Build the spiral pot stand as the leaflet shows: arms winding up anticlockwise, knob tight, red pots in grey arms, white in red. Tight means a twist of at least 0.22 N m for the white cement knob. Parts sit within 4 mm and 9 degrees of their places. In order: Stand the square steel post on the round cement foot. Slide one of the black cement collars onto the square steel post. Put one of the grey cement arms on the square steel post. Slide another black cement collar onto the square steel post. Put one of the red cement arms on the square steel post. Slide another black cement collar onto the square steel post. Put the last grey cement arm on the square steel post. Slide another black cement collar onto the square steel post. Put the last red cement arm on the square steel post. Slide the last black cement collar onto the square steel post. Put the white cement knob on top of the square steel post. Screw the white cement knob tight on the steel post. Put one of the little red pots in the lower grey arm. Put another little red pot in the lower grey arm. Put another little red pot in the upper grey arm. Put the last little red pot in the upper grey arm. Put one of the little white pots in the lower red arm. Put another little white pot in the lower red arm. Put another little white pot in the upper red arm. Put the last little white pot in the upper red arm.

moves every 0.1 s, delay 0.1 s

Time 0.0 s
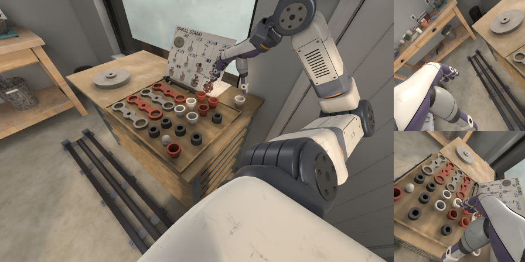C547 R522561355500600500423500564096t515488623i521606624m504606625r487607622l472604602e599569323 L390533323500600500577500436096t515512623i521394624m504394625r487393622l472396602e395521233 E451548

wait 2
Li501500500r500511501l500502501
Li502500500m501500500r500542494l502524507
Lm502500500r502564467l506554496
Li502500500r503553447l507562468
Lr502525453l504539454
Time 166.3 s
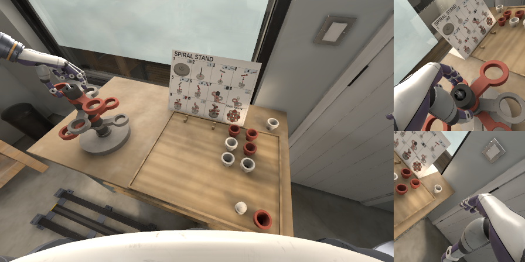C552 R611560294500600500498500600096t515488623i521606624m504606625r487607622l472604602e637568215 L388579354513598483427498432062t515492625i524415626m506415625r490460565l478461559e367553270 E500552

L509473497
L525478491501502500500
L541491484502503501500
L551503480502504501500
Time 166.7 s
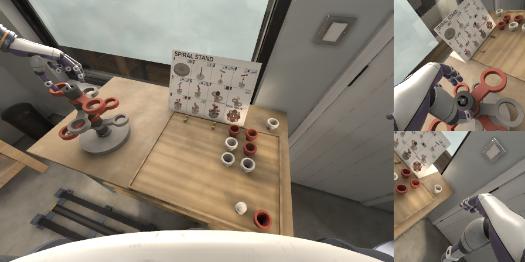C552 R611560294500600500498500600096t515488623i521606624m504606625r487607622l472604602e637568215 L392571353513598483426499432062t515492625i524415626m506415625r490460566l479461559e367551271 E500552

L555512478502503501500
L557515479502504500500e495502490
L557516479502504501500
L557515479501504501500
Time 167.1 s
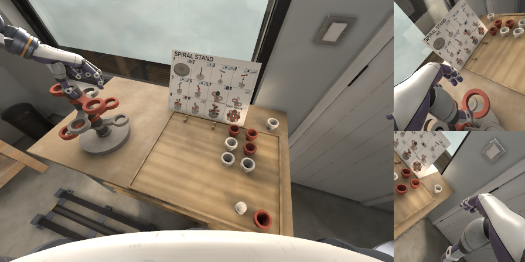C552 R611560294500600500498500600096t515488623i521606624m504606625r487607622l472604602e637568215 L412574346511598486423499436062t515492625i524415626m506415625r490460566l479461559e365553266 E500552

L557515478502503501500
L557515478502503500500
L557516478502504500500
L557516478502504500500
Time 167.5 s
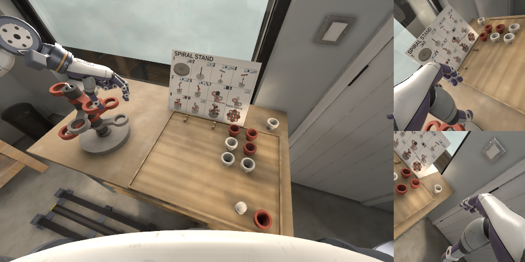C552 R611560294500600500498500600096t515488623i521606624m504606625r487607622l472604602e637568215 L436580337508599488420499440062t515492625i524415626m506415625r490460566l479461559e366554268 E500552

L556517476502504501500
L555518475502504501500e509504518
L553519474502504501500
L552520473502503500500
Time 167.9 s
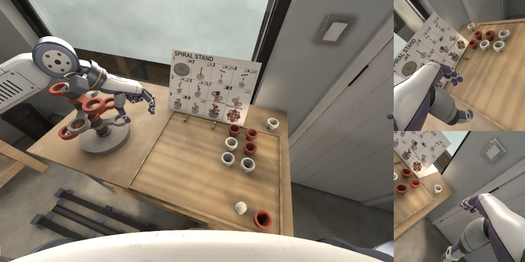C552 R611560294500600500498500600096t515488623i521606624m504606625r487607622l472604602e637567215 L455586330506599489417499444062t515492625i524415626m506415625r490460566l479461559e368556273 E500552

L551521471502503500500
L550523469502503500500
L549523469502504501500
L548524468502504501500
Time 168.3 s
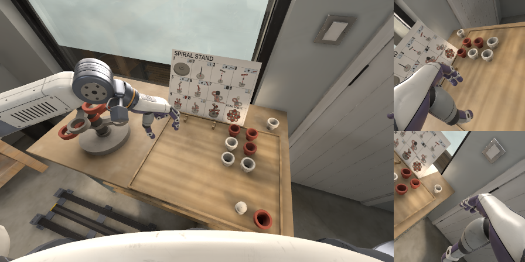C552 R611559294500600500498500600096t515488623i521606624m504606625r487607622l472604602e637567215 L474594319505600492415500447062t515492625i524415626m506415625r490460566l479461559e375559282 E500552

L547525467502504501500
L546526466502503501500e537518531
L546526465502503501500e542520531
L545526465502503501500
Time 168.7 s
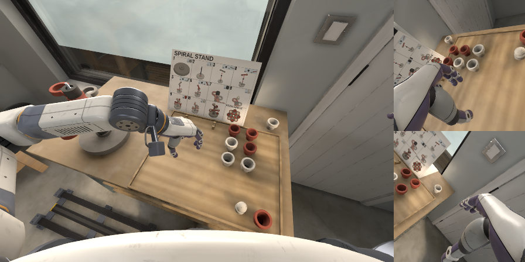C552 R611559294500600500498500600096t515488623i521606624m504606625r487607622l472604602e637567215 L492603308503600494412500452062t515492625i524415626m506415625r490460566l479461559e387565295 E500552

L545526465502503500500
L545525466502503500500
L546525466502503501500
L546525466502503501500
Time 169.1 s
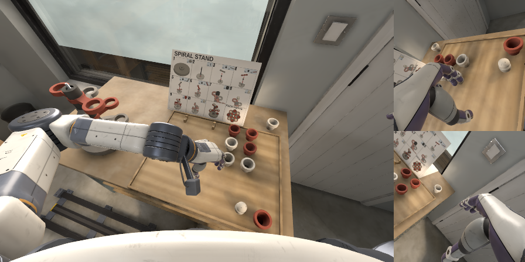C552 R611560294500600500498500600096t515488623i521606624m504606625r487607622l472604602e637567215 L509613295502600496411500455062t515492625i524415626m507415625r490460566l479461559e406575305 E500552

L546526466502503501500
L545526466502504500500e560524502
L540524469502503500500
L533519474501503501500
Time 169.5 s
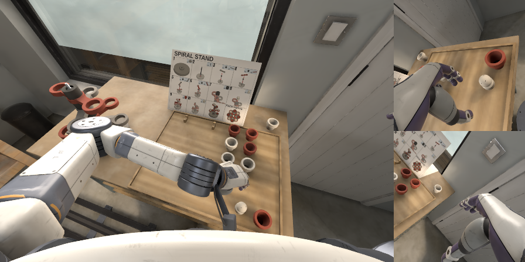C552 R611560294500600500498500600096t515488623i521606624m504606625r487607622l472604602e637567215 L527623282500600498409500459062t515492625i524415626m506415625r490460566l479461559e429586308 E500552

L523513482
L512506492501501500500
hold
hold
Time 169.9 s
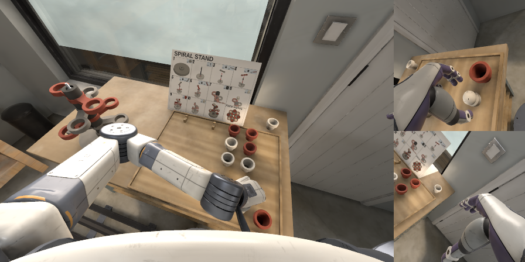C552 R611560294500600500498500600096t515488623i521606624m504606625r487607622l472604602e637567215 L537628275499600500408499461062t515492625i524415626m506415625r490460566l479461559e442591307 E500552

hold
L499509500t500495500i500504500m500504500
L500519500
L499526500i500504500
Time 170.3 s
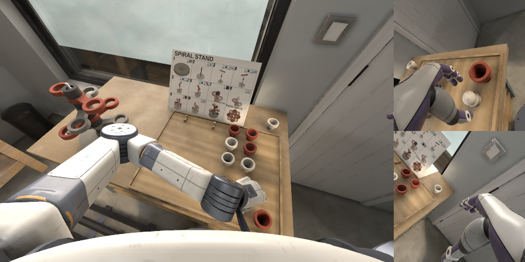C552 R611560294500600500498500600096t515488623i521606624m504606625r487607622l472604602e637568215 L537629275500600500408500461060t515491625i524415626m506416625r490460566l479461559e442591307 E500552

L500526500t500493500i500503500m500504500r500499499
L500523500t499500500i500501500m500501500r500499500
L500519500
L500511501
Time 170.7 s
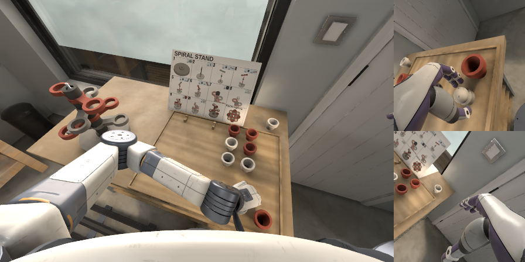C552 R611560294500600500498500600096t515488623i521606624m504606625r487607622l472604602e637568215 L537639275499600500408499461049t515484625i524420626m506421625r490460566l479461559e440596304 E500552

Lt500501500
hold
hold
Lt500495500i500505500m500505500
hold
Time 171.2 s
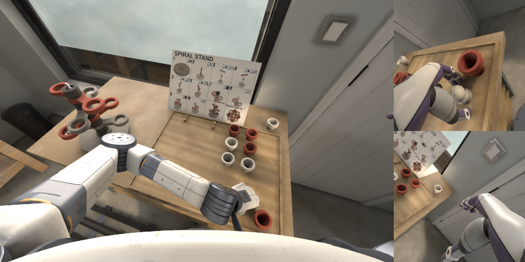C552 R611560294500600500498500600096t515488623i521606624m504606625r487607622l472604602e637568215 L537641275500600500408500461051t515486625i524420626m506421625r490459566l479461559e439597303 E500552

Lt500495500i500505500m500505500
Lt500495500i500506500m500505500
Lt500496500i500506500m500505500
Lt500496500i500506500m500505500
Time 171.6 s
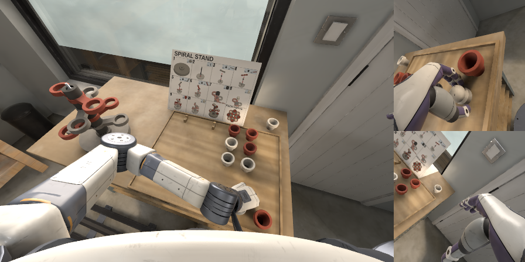C552 R611560294500600500498500600096t515488623i521606624m504606625r487607622l472604602e637568215 L537641275500600500408500461039t515481625i524427626m506427625r490459566l479461559e439597303 E500552

Lt500495500i500506500m500505500
Lt500495500i500506500m500505500
Lt500499500i500506500m500505500
Li500501499m500502500
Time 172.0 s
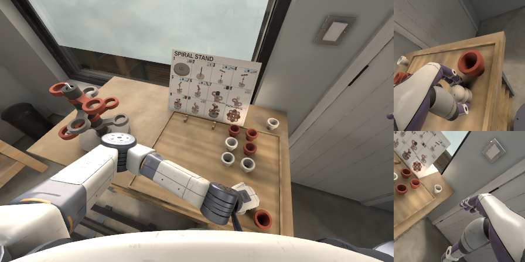C552 R611560294500600500498500600096t515488623i521606624m504606625r487607622l472604602e637568215 L537641275500600500408500461030t515477625i524433626m506432625r490459566l479461559e439597303 E500552

Lt501491498i499504498m500502499r500500499
Lt502483496i499506498m500504498r500500497l500500498
Lt502479495i499509498m500506497
Li499510498m499507497r500500497l501500497
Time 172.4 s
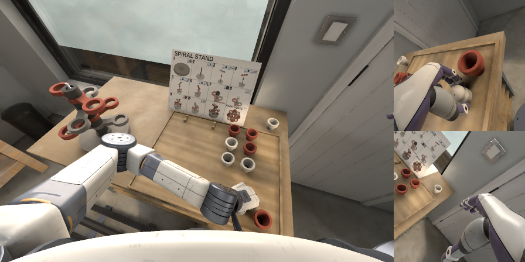C552 R611560294500600500498500600096t515488623i521606624m504606625r487607622l472604602e637568215 L537641275500600500408500461028t515476624i524433625m506433625r490459564l479461558e439597303 E500552

L499492501499499500500i498511497r500500497
L497477503l501499497e501488507
L489465511500495500500r500500497e494481511
L478462523500490500500e481478511
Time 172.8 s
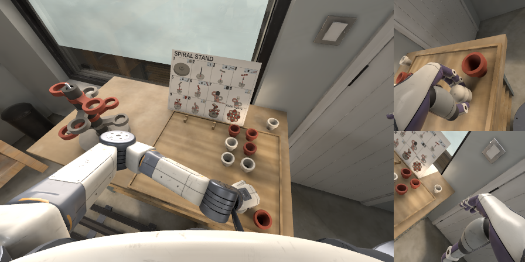C552 R611560294500600500498500600096t515488623i521606624m504606625r487607622l472604602e637568215 L536636276500600499408499460027t515475624i524433626m506434625r490459561l479461555e439596304 E500552

L467465533500486500500r500500497l500500498e468479508
L462466538500484500500e461479506
L461466539500483500500e461478504
L462466539500483500500t501483495r499499498l500499498e461476502
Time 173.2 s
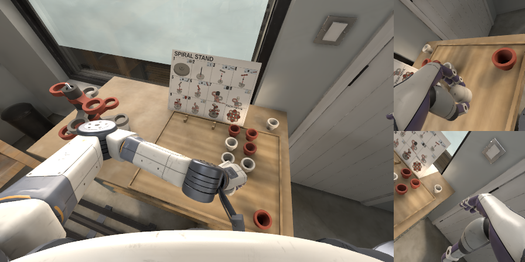C552 R611560294500600500498500600096t515488623i521606624m504606625r487607622l472604602e637568215 L524623288500600500417500444027t515475624i524433626m505434625r491460558l479460553e429588308 E500552

L462467539500483501500
L462467539500483501500
L461467539500483501500
L462467539500483500500r500498499l500499499
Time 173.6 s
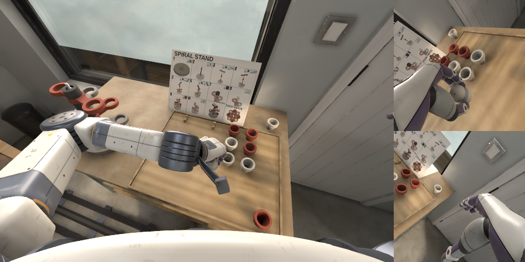C552 R611560294500600500498500600096t515488623i521606624m504606625r487607622l472604602e637568215 L509610302500600499431500427027t515475624i524433626m505434625r490459557l479459551e414579307 E500552

L462467540500483500500
L462467540500483501500
L461467539500483501500
L460467538500483501500
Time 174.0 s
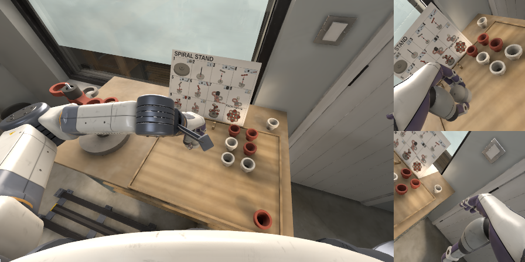C552 R611560294500600500498500600096t515488623i521606624m504606625r487607622l472604602e637568215 L494598317500600499449499414027t514475624i524433626m505434625r490457556l478458551e402570304 E500552

L457468536500482500500e473477487
L455469534500481500500e474477486
L452472531500480500500
L449474528500479500500
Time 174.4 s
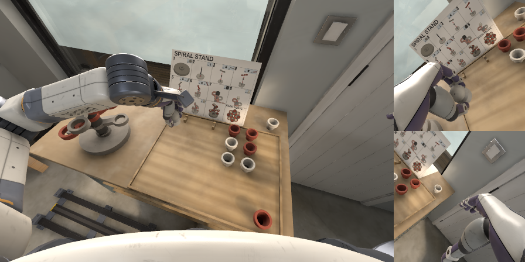C552 R611560294500600500498500600096t515488623i521606624m504606625r487607622l472604602e637568215 L478586330500600499471499404027t514475624i524433626m505434625r490457556l478458551e392562299 E500552

L445477524500479501500
L443479521500479501500
L442482517500478501500
L441484514501478500500
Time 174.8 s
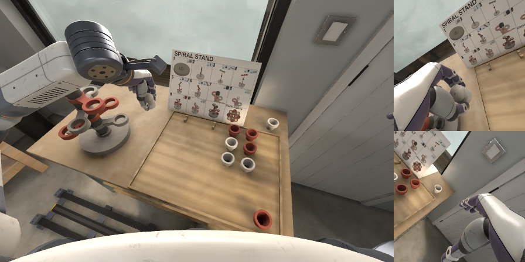C552 R611560294500600500498500600096t515488623i521606624m504606625r487607622l472604602e637568215 L457577339500600499498499400027t514475624i524433626m505434625r490457556l478458551e382557292 E500552

L440486511501478501500e478490474
L439487510500478501500e478490473
L439488509500478501500
L440489508500478500500
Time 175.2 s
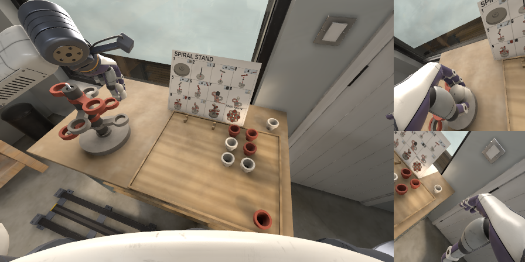C552 R611560294500600500498500600096t515488623i521606624m504606625r487607622l472604602e637568215 L434572343500600499527499404027t514475624i524433626m505434625r490457556l478458551e374554282 E500552

L439489508500478500500
L440489508500478500500
L440489509500478501500
L440490510500480501500
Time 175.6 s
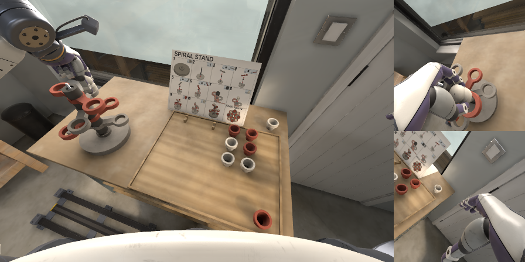C552 R611560294500600500498500600096t515488623i521606624m504606625r487607622l472604602e637568215 L411568346501600499553499415027t514475624i524433626m505434625r490457556l478458550e368552273 E500552

L444493511500484501500
L450498511
L463501510500496501500e494498489
L479501506
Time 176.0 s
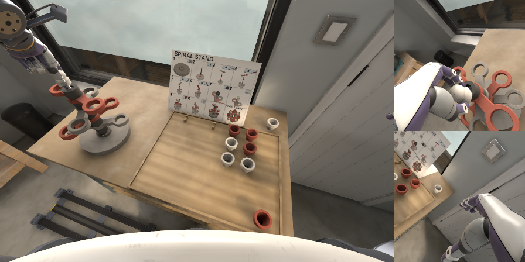C552 R611560294500600500498500600096t515488623i521606624m504606625r487607622l472604602e637568215 L389566350501600499568499426027t514475624i524433626m505434625r490457556l478458550e365551267 E500552

L493500503
hold
L501500500
hold
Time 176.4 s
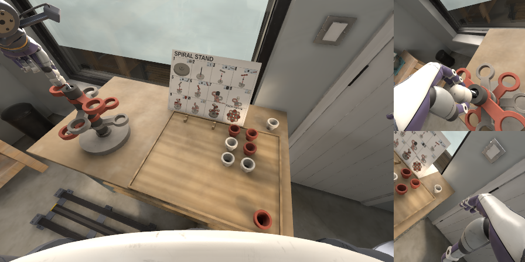C552 R611560294500600500498500600096t515488623i521606624m504606625r487607622l472604602e637568215 L387566350500600499568499427027t514475624i524433626m505434625r490457556l478458550e365551266 E500552

hold
L501501504502500499500
L503503508502500498500
L504505509502500497500
L503506507502500498500
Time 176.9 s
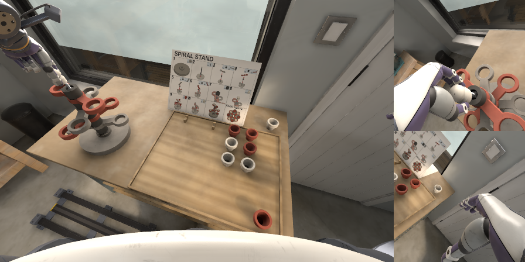C552 R611560294500600500498500600096t515488623i521606624m504606625r487607622l472604602e637568215 L387567352501600500568500427027t514475624i524433626m505434625r490457556l478458550e365551267 E500552

L501506504
L500506501
L500506500
L500507500
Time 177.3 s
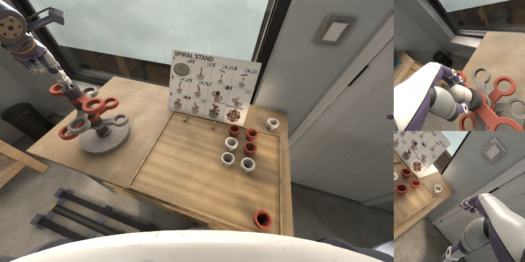C552 R611560294500600500498500600096t515488623i521606624m504606625r487607622l472604602e637568215 L388569354503600502568500427027t514475624i524433626m505434625r490457556l478458550e365552267 E500552

L500507500
L500507500
hold
L500502500
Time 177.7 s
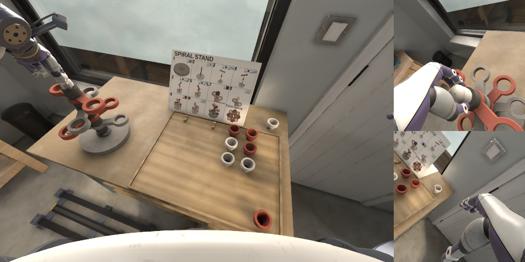C552 R611560294500600500498500600096t515488623i521606624m504606625r487607622l472604602e637568215 L388572354503600502568500427027t514475624i524433626m505434625r490457556l478458550e365553266 E500552

hold
hold
L500502500500519500500t500491498i499506498m500503499
L500502500501539500500t501500500i500500501m500501500
L499501499501552501500t500499500i501500500m500500501
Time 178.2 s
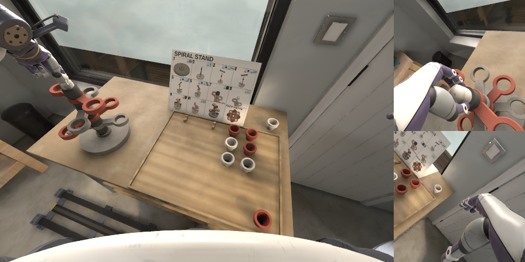C552 R611560294500600500498500600096t515488623i521606624m504606625r487607622l472604602e636568215 L388572354503600502558500419027t514476624i523433625m505434624r490457556l478458550e363553262 E500552

L500501499501554501500t500499500i500501500m500501500
L501500501502555501500m500501500
L501500501502554500500
L500499500502554500500e501500505
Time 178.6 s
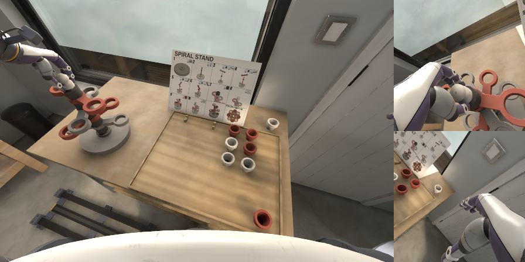C552 R611560294500600500498500600096t515488623i521606624m504606625r487607622l472604602e637568215 L388572354502600501492501400029t515477624i524431626m505434625r490457556l478458550e361553255 E500552

L500499500502553500500
L500499500502553501500t499498499i500503499m500500499
L500500500502554501500t499497499i500504499
L500500500502554501500
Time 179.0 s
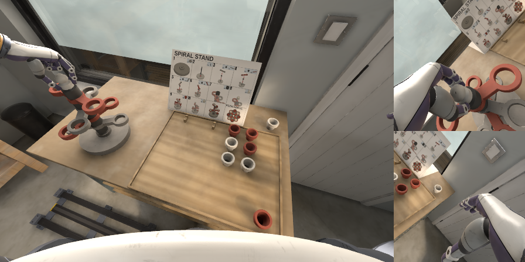C552 R611559294500600500498500600096t515488623i521606624m504606625r487607622l472604602e637567215 L388572354502600501430503428029t514477624i524432626m505434625r490457556l478458550e364554264 E500552

L501499500502551501500t501498500i500503499m501499500r500503510l501503508
L501499500501535501500t501493499i499505499m501502500r500503509
Lt502487498i499507498m501505499r500501505l500501505
Lt502483496i499509498m500507498r500500497l500499498
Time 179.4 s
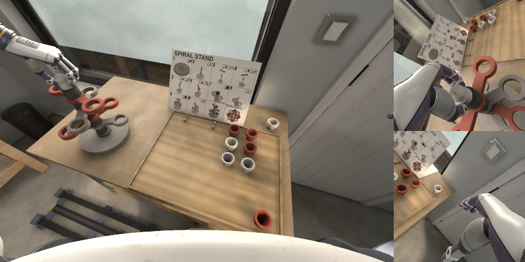C552 R611560294500600500498500600096t515488623i521606624m504606625r487607622l472604602e637567215 L388572354503600502403503477029t515477624i524432625m506433624r490460564l479461557e370554276 E500552

L499499498500500500500t502485496m500506498r500500497l501499497
Lt501487497i499508498r500500497
Lt501490498i499507499m500504499r500500497l500499498
Lt501491498l500500498
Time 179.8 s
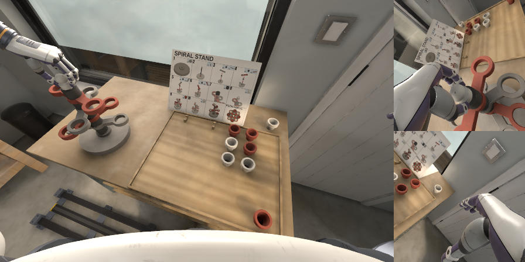C552 R611559294500600500498500600096t515488623i521606624m504606625r487607622l472604602e637567215 L388572354503600502403503478027t515475624i524432626m506434624r490460561l479460555e371554277 E500552

Lt501492499i499506499m500503500r500499497l500500498
Lt501494499i499505499m500502500l500499498
Lt500497499i500502499m500501499r500499500l500499500
Lt500499500i501500500m500500499r500501501l500500501
